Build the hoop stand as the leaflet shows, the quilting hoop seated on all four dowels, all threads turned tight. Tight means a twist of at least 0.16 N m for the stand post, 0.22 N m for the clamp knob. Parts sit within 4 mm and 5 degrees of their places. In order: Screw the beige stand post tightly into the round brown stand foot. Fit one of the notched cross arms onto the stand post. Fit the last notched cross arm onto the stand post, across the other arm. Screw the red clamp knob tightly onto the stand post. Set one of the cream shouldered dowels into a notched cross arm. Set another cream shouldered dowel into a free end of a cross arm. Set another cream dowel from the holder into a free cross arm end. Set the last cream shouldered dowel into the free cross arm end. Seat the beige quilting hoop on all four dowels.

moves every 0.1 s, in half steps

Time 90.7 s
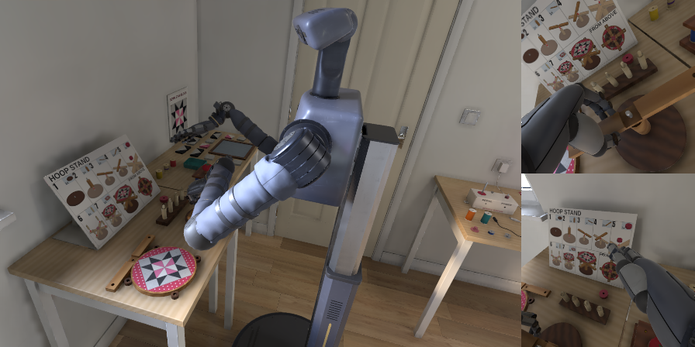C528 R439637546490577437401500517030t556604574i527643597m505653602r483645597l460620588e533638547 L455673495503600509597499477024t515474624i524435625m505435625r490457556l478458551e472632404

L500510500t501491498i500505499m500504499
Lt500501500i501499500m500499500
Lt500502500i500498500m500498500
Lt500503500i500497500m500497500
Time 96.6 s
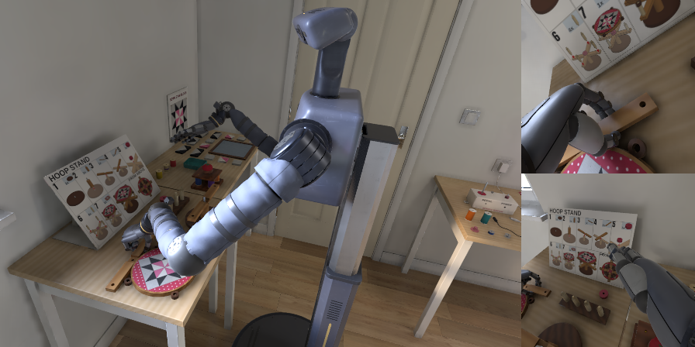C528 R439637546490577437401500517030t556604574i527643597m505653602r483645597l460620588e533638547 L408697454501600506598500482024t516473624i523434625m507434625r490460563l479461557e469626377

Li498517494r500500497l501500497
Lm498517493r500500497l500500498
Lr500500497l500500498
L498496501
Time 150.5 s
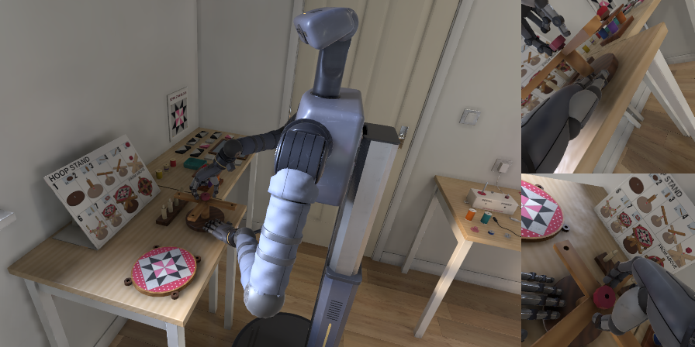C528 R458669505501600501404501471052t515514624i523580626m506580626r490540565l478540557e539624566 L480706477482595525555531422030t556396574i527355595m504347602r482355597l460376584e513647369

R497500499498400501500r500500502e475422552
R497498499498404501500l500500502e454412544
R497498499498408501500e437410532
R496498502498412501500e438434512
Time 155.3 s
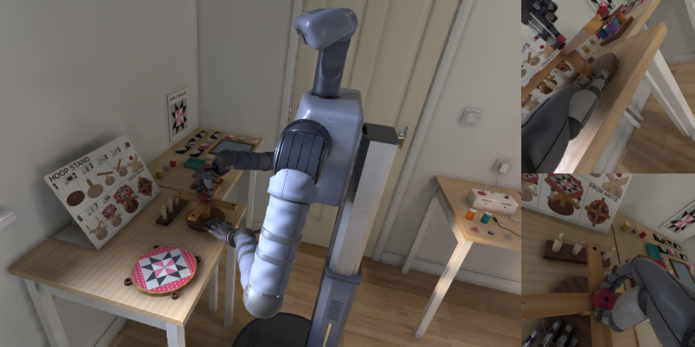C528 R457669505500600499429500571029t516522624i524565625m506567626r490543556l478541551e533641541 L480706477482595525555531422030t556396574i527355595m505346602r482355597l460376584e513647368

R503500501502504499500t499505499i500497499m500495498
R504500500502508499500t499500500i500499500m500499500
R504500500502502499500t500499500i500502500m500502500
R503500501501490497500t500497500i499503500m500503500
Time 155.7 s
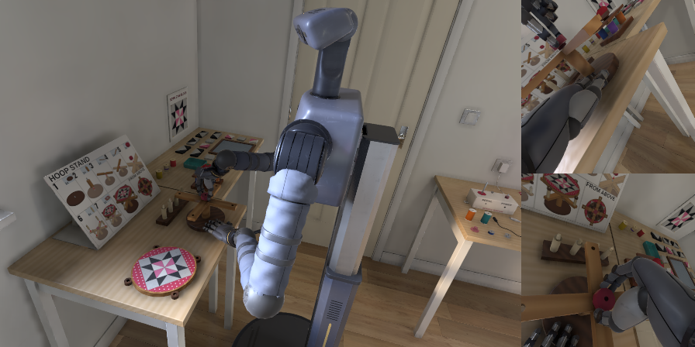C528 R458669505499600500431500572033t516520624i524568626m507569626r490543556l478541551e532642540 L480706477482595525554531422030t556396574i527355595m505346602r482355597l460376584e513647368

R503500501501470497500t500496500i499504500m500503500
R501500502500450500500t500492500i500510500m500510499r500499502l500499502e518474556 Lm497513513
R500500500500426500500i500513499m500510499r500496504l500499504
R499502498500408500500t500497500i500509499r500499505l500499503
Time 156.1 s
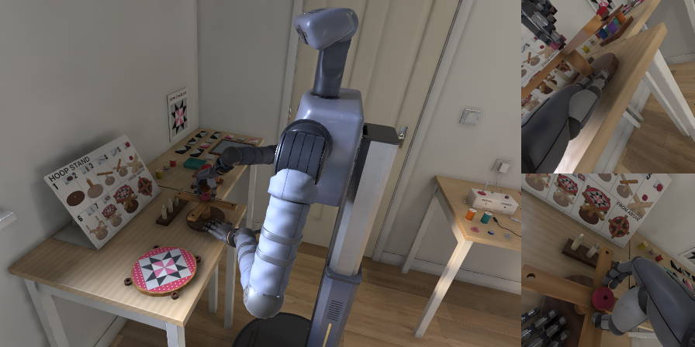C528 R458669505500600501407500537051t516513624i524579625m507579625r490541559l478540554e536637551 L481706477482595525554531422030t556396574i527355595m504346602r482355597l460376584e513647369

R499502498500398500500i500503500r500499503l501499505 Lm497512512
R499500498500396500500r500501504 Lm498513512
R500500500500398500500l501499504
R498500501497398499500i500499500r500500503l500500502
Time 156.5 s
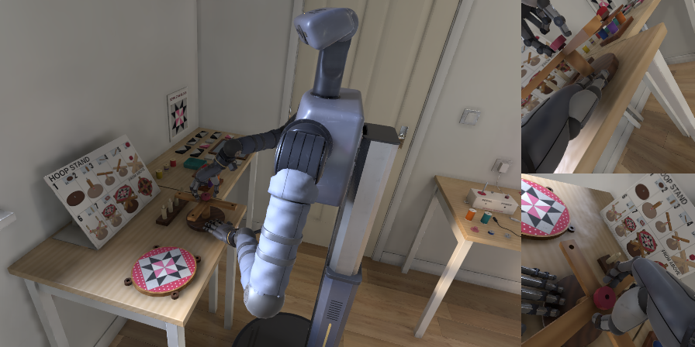C528 R458669505500600501407501464052t516513624i524580625m507580625r490541563l479539559e539623567 L480706477482595525554531422030t556396574i527355595m504347602r482355597l460376584e513647368

R497500499497402499500e467418549
R497498497498406501500r500500502e445410539 Lm498512511
R497498499498410501500r500499501e435414526
R497500503498412501500r500499501
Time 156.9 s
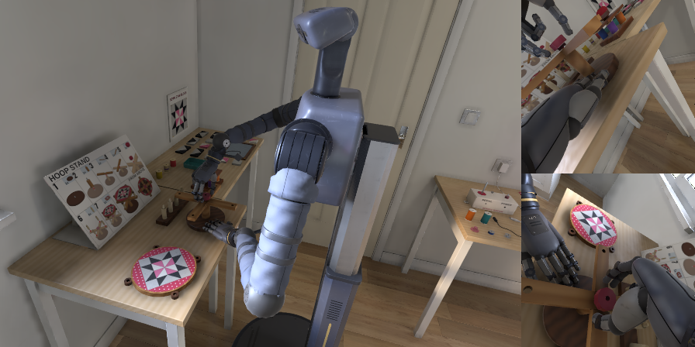C528 R458669505500600501450500414052t516513624i524580625m507580625r490541565l478539559e529605575 L480706477482595525554531422030t556396574i527355595m504347602r482355597l460376584e513646369

R497500503500412500500
R499500498499404498500
R497500499499400498500t499500500
R497500499500398500500
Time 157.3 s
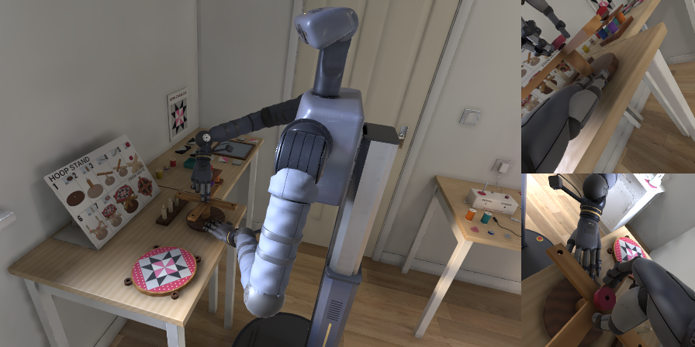C528 R458669505500600500517500401052t515513624i524580625m507580625r490540566l478539559e517604570 L480706477482595525555531422030t556396574i527355595m504347602r482355597l460376584e513647369

R499500498500398500500e423496448 Lm498512512
R499500498500398500500
R498500501502398499500
R499502503502396499500
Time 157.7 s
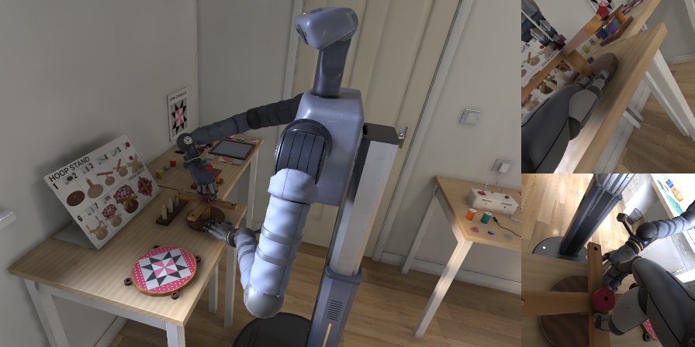C528 R458669504500600499579499439052t515513624i524580625m507580625r490540566l478539559e502604559 L480706477482595525554531422030t556396574i527355595m504346602r482355597l460376584e513647369

R499502503502406499500t500505500i500495500m500495500e444484446
R500500500503424501500
R498500501503444501500t500505500i500495500m500495500
R501502502502466499500t500504500i500495500m500495500
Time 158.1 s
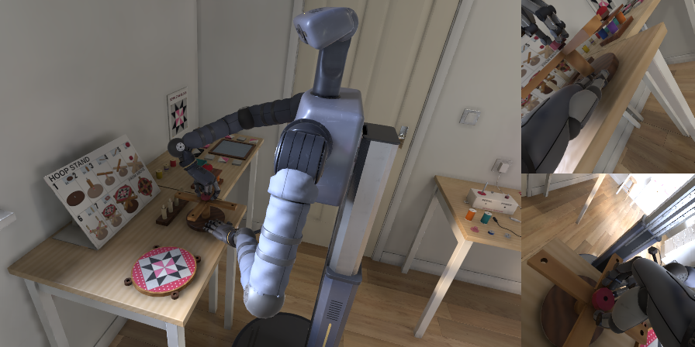C528 R458669504500600499599500485041t515518624i524574625m507575625r490540566l478539559e493601550 L480706477482595525554531422031t556396574i527355595m504346602r482355597l460376584e513647369

R499502503502484499500t500504500i500495500m500495500 Lm498513512
R498500501502498499500t500504500i500495500m500495500
R497500499500506500500t500499500i500495500m500495500
R500500500500508500500i500495500m500495500
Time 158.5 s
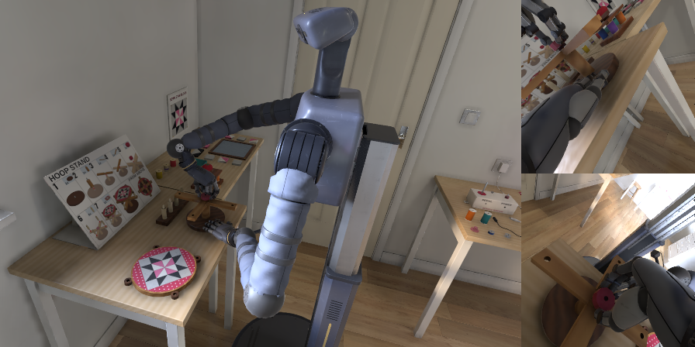C528 R458669505500600500599500487034t515520624i524568625m507569625r490540566l478539559e492601549 L480706477482595525554531422030t556396574i527355595m504347602r482355597l460376584e513647369

R500502500500516500500i500498500m499500500
R498502501500536500500t501506499m499499499
R498502501500560500500t501511499i499497499m500497499r500501498l500500498
R497500499500582500500t501513498i499496498m500495498r500500497l501500497e540506546
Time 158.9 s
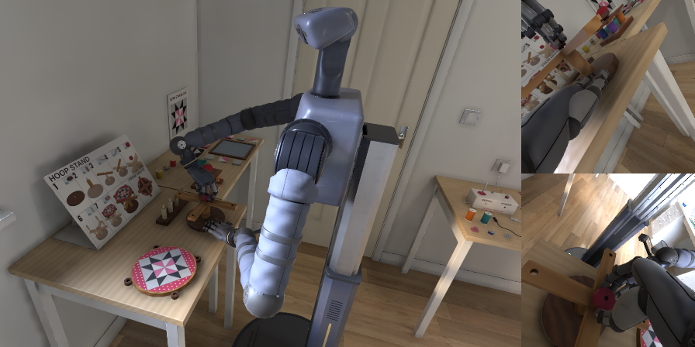C528 R458669505500600500590500456031t514522624i524567625m506568625r490541565l478539558e496603553 L480706477482595525554531422030t556396574i527355595m505347602r482355597l460376584e513647369

R500500500500596500500i499495498r500500497
R500500500498600501500t502511498i499494499m500494499r500500497l501501498
R500500500498602501500m500494499r500500497l501500498
R500500500500602500500t503511498r500500497l500500498e576500559
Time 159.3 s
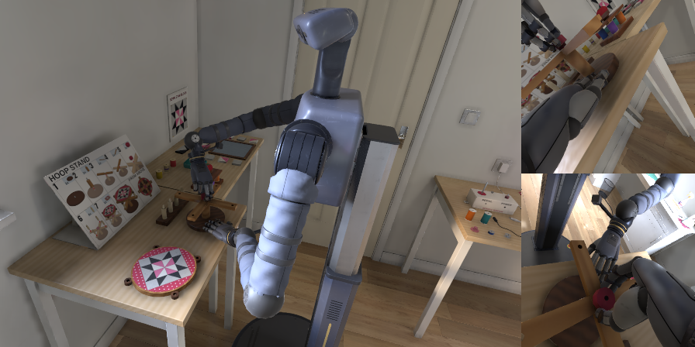C528 R458669504500600500537500407030t513522624i524567625m506567625r490540561l479540555e508605564 L480706477482595525555531422030t556396574i527355595m505347602r482355597l460376584e513647368

R498500501500602500500r500500497l500500498
R498500501500602500500 Lm497512512
R501500502498600501500r500501497l500501498
R501500502498596501500
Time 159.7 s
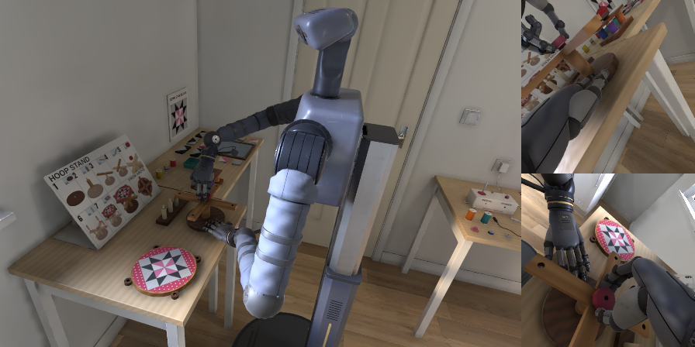C528 R458669505500600500466500406030t514523624i524567626m506567625r491541558l479540553e523604574 L480706477482595525554531422031t556396574i527355595m504346602r482355597l460376584e513647369

R500500500498590501500e562526512
R501500497501590502500i499493498r499501499l500501499e569568488
R500500500501592502500e567588469
R500500500500598500500
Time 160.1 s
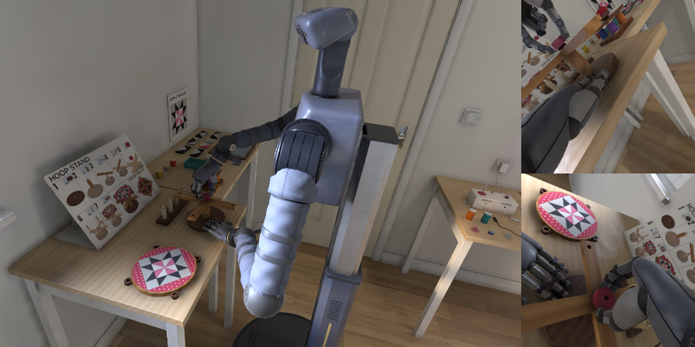C528 R458669505500600500415500447030t514523624i524567625m506567626r490542556l478542551e536614573 L480706477482595525554531422030t556396574i527355595m504346602r482355597l460376584e513647368

R500500500500602500500t504511498r500502499
R500500500501604502500
R500500500503604501500
R500500500502602499500
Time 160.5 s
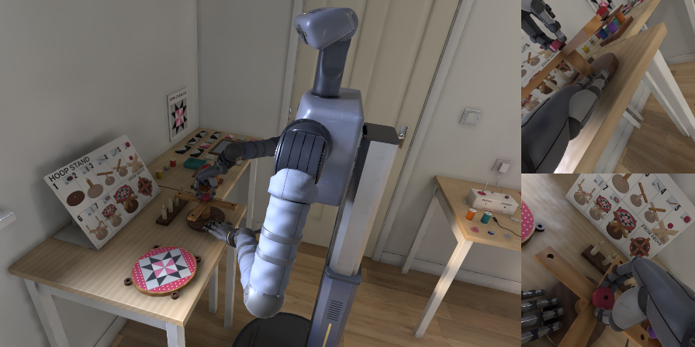C528 R458669505500600500402500518030t515523624i524567625m506567625r490543556l478542551e539630560 L481706477482595525554531422030t556396574i527355595m504346602r482355597l460376584e513647369

R500500500500600500500
R500500500502588499500 Lm498513512
R500500500502568499500
R500500500502540499500
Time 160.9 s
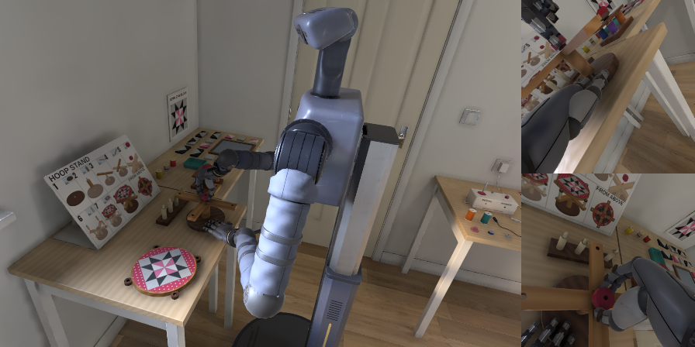C528 R458669505500600500427500568030t516522624i524567625m506567625r490543556l478542551e535641542 L480706477482595525554531422030t556396574i527355595m504347602r482355597l460376584e513647369

Rt501511498m500495498
hold
hold
R500500500500506500500t500506499i499496499m500497499 Lm498512512
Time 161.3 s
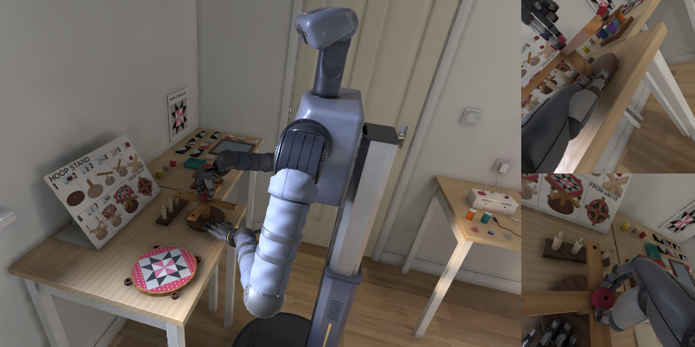C528 R458669505500600500429500571030t516522624i524567625m506567625r490543556l478542551e534642540 L480706477482595525554531422030t556396574i527355595m504347602r482355597l460376584e513647369

R500500500500510500500t500501500i500499500m500499500
R500500500500502500500t500499500i500501500m500501500e494498502
R500500500500490500500t501497500i500503500m500503500
R500500500500470500500t501496500i500504500m500504500
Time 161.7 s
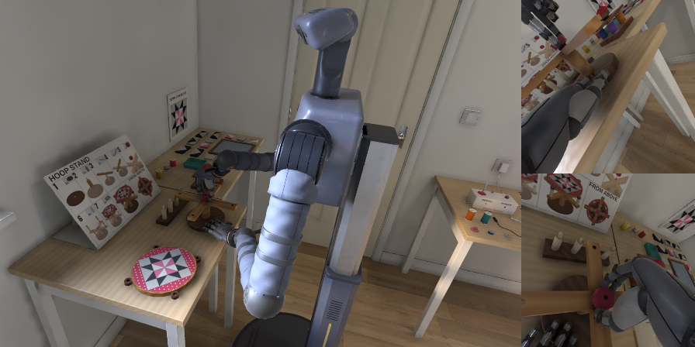C528 R458669505500600500429500571034t515521624i524569626m506569626r490543556l478542551e533642541 L480706477482595525554531422031t556396574i527355595m504346602r482355597l460376584e513647369

R498500501500450500500t500493500i500508500m500509500r500499502l500499501
R497500499500426500500i500509500m500510500r500498503
R497500499500408500500r500498506l501498505e527442593
R500500500500400500500r500499504l500499504
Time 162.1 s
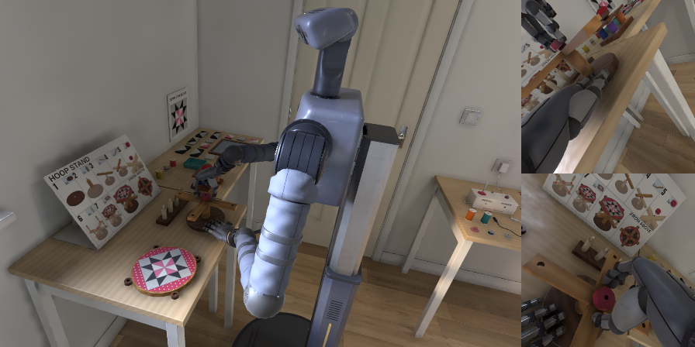C528 R458669505500600501404500528050t515514624i524579626m506579626r490541559l478540553e538634555 L480706477482595525554531422030t556396574i527355595m504346602r482355597l460376584e513647369

R500500500499398498500l500499503 Lm498513512
R499500498497398499500r500500502l500500502
R497498499498398501500
R498500501498402501500r500500502l501500502e469422548
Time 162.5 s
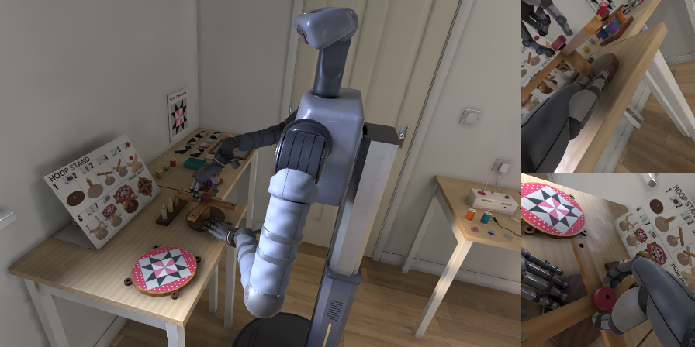C528 R458669505500600501415501447051t515513624i524579625m506580626r490541563l478539557e538619570 L480706477482595525555531422030t556396574i527355595m504347602r482355597l460376584e513647369

R497500499498406501500r500500502e446412541
R496498502497410499500r500500502l500500502e436416528
R497498503497414499500
R496500502499412498500r500499501l500500501
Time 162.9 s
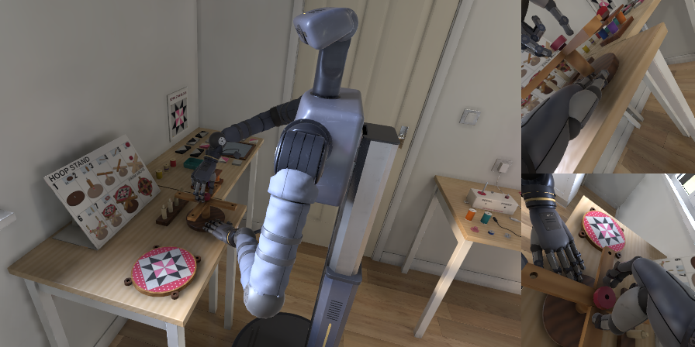C528 R458669505500600500464500407051t515513624i524579625m506580626r490541565l478539559e527604575 L480706477482595525555531422030t556396574i527355595m504347602r482355597l460376584e513647369

R499500498500404500500r500499501
R499500498500400500500e429500461 Lm498512511
R499500498499398498500
R497500499499398498500
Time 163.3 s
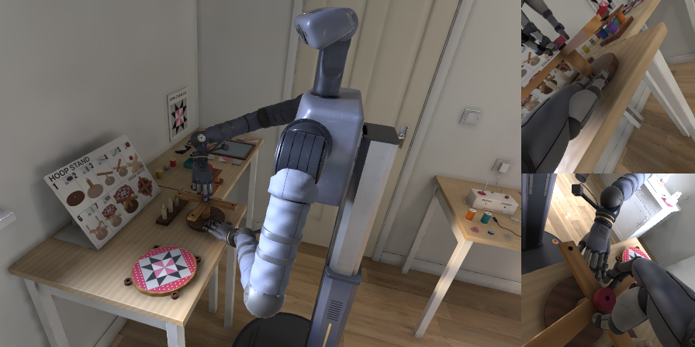C528 R458669505500600500526500403051t515513624i524579625m506580626r490540566l478539560e513604568 L480706477482595525555531422030t556396574i527355595m504347602r482355597l460376584e513647369

R497500499500398500500
R500500500500398500500 Lm498512512
R501500502502398499500e433484442
R499502503503406501500t500505500i500495500m500495500
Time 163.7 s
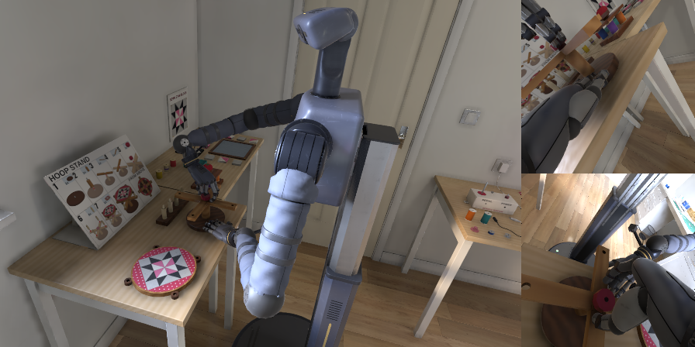C528 R459669505500600499589500454051t515514624i524579625m506580626r490540566l478539560e499603556 L480706477482595525555531422030t556396574i527355595m504346602r482355597l460376584e513647369

R498500501503422501500
R498502501502444499500t500505500i500495500m500495500
R499502503502466499500t500504500i500494500m500494500
Rt500504500i500494500m500494500
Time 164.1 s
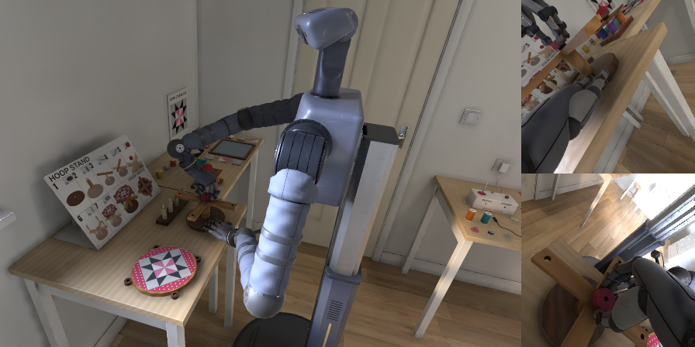C528 R459669505500600500599500487040t516519625i524573626m506573626r490540566l478539560e493602549 L480706477482595525555531422030t556396574i527355595m504346602r482355597l460376584e513647369

Rt499499500i500494500m500494500
R500500500500504500500i500494500m500494500
R500500500500508500500t500499500i500494500m500494500
R498500501500518500500i500494500m500494500
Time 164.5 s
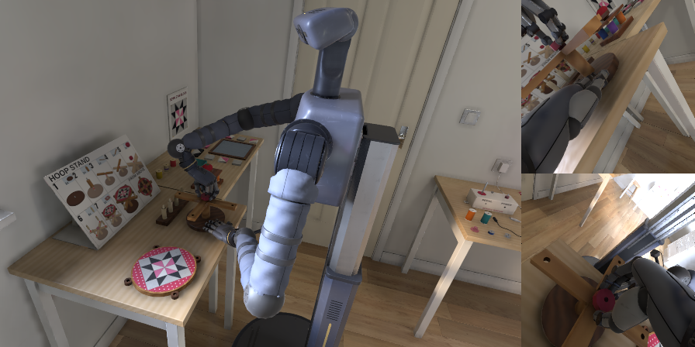C528 R459669505500600500599500486034t515517625i524566626m506566626r490540566l478539560e493602549 L480706477482595525555531422030t556396574i527355595m504346602r482355597l460376584e513647369

R497502499500536500500t500503499i499498499m500498499
R496502500500558500500t501508499i499498499m500497498r500500499l501500499e526504530
R496502500500582500500t501512498i499496498m500495497r500500497l501500497
R497500499500596500500
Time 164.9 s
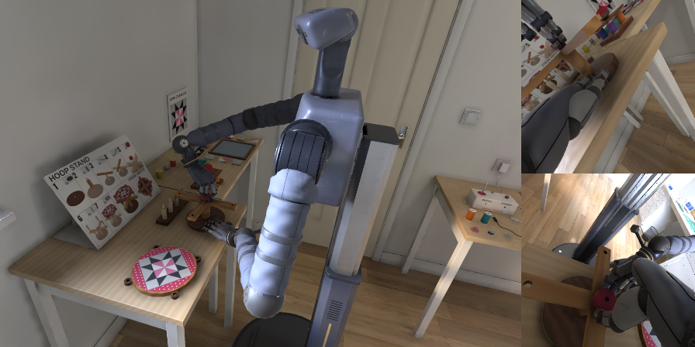C528 R459669505501600500581500441030t515521624i524565625m507566626r490540564l479539558e498603555 L480706477482595525555531422030t556396574i527355595m504346602r482355597l460376584e513647369

R497500499498602501500i499494498m499493497r500500497l501500497e566508561
R496500502499602503500m499492497r500500497
R496500502501602502500t501509499r500500497l500500498
R496500502500602500500r500500497l500500498
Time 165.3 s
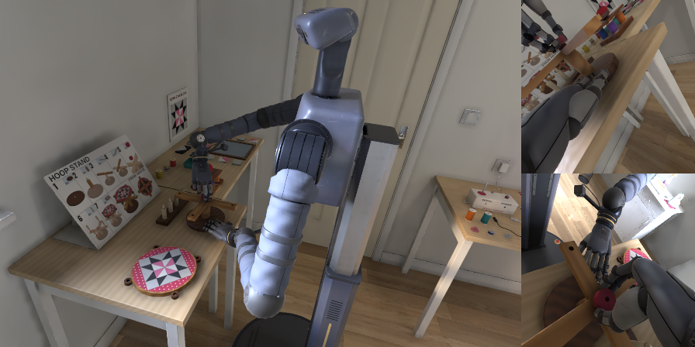C528 R458669504500600501519501402029t515521624i524564625m506566625r490540561l479539555e512605567 L480706477482595525555531422030t556396574i527355595m504346602r482355597l460376584e513647369

R497500503498602501500
R497500503499600503500r500501497l500501498e566488541
R497500503499594503500e558494529 Lm498513513
R499500503498590501500e561528510
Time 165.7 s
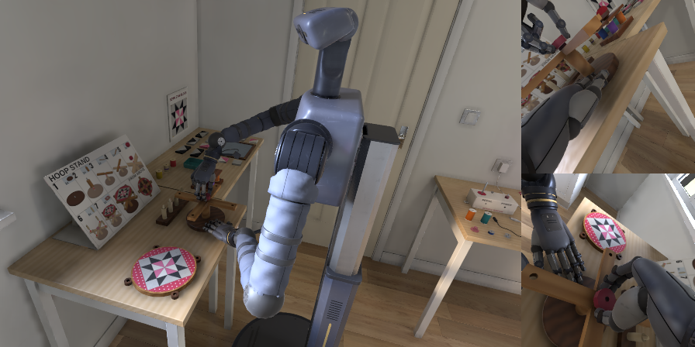C528 R458669504500600500451500413029t515522624i524565625m506567626r490541558l479540553e526604575 L480706477482595525555531422031t556396574i527355595m504346602r482355597l460376584e513647369

R499500503500590500500r499501499l500501498e569568488
R500500504500592500500e567588469 Lm498513512
R500500504503596501500
R500500504503600501500r500501499l500501500
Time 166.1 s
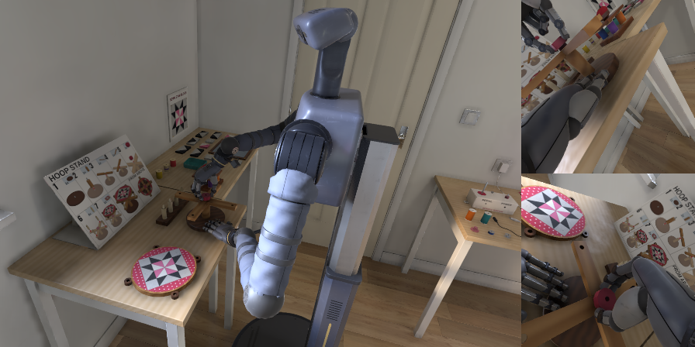C528 R458669504500600500407500463029t515522624i524565625m506567626r490541557l478541551e538619570 L480706477482595525554531422030t556396574i527355595m505347602r482355597l460376584e513647369

R500500504503604501500
R500500504503604501500
R502500504502604499500
R502500504502602499500
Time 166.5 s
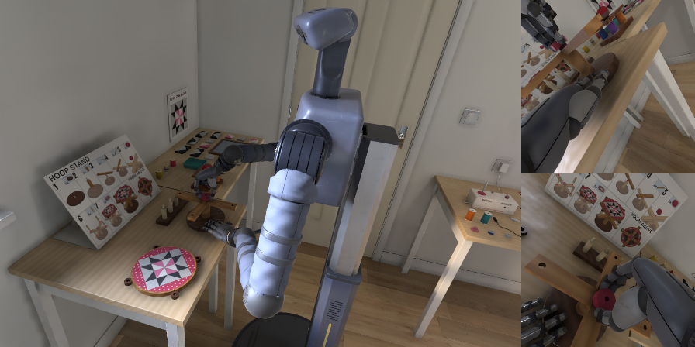C528 R458669505500600499407500536029t515522624i524565625m506567626r490542556l478542551e539635555 L480706477482595525554531422030t556396574i527355595m505347602r482355597l460376584e513647369

R503500503502588499500
R503500503502568499500
R504500500504540498500t499509498r500501499 Lm497513512
hold
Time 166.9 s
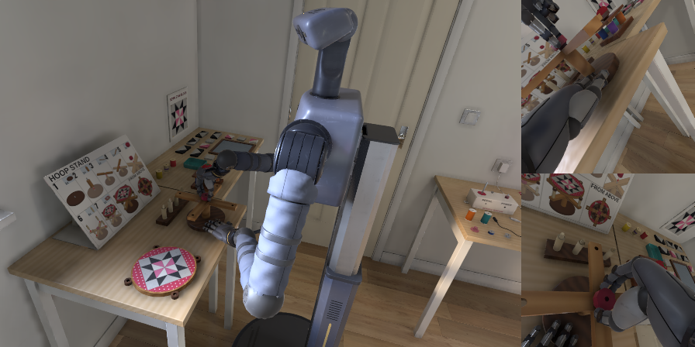C528 R458669505499600499428500570029t516522624i524565625m506566625r490542556l478542551e535643540 L480706477482595525554531422030t556396574i527355595m505347602r482355597l460376584e513647369

hold
Lm497512512
hold
hold
R503498501500506500500t499507499i499494499m500493498 L499516494m496512512
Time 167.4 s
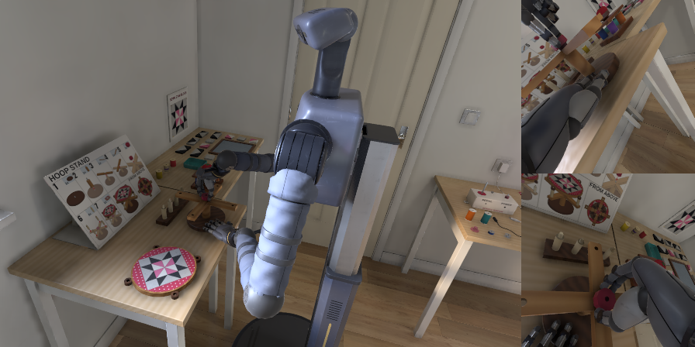C528 R458669505499600500429500571029t515521624i524565625m506566625r490543556l478542551e534643539 L480706477482595525554531422030t556396574i527355595m505346602r482355597l460376584e513647368

R503498503500510500500t500503499i500498499m500497499 L498522494
R503500503501502497500t500499500i500501500m500501500 Lm496513512
R503500501501488497500t500498500i500502500m500502500e500492515 Li500501501
R503500501501468497500t500497500i500503500m500503500 Li500501500r501501501
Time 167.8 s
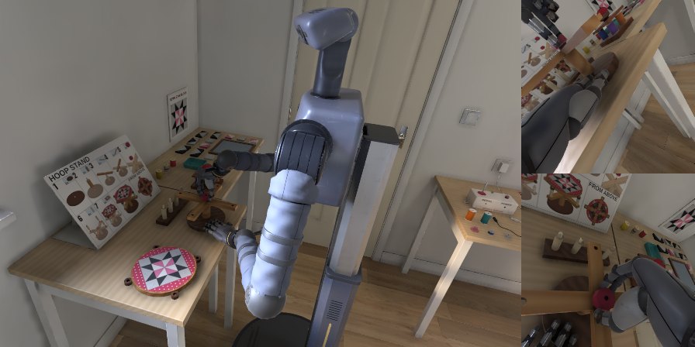C528 R458669505500600500427500569034t515520624i525568625m506569626r490543556l478542551e534642540 L480707477482595526554532422031t556396574i527355595m505346601r482354596l460376584e514647369

R501500502502448499500t500496500i500503500m500503500 Li500501501m496514513r501502502
R498500501500424500500t500491500i499512500m500511500r500499504l501498502 L499516494i500501501
R497502499500404500500t500495500m500510499l500499503e526440595 Li500502502m497514514
R497502499500394500500t500498500r500498507l501498505
